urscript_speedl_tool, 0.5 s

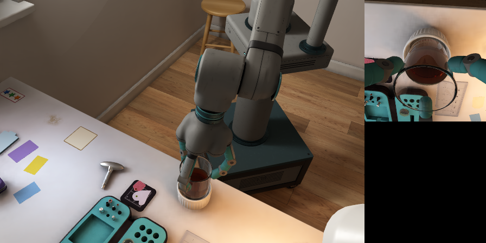R 36 623 442, -12 99 -8, 52 -1 -85, 71, tips 0 -44 178, 39 23 178, -39 23 178. Camera 733, 0 71 70, 100 0 0

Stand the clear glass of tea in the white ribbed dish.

speedl(in_tool([0.007, -0.001, 0.048, 0.00, 0.00, 0.00]), a=5)
rq_move(178)
set_thumb([0.000, 0.000, 0.000])
set_index([0.000, 0.000, 0.000])
set_middle([0.000, 0.000, 0.000])
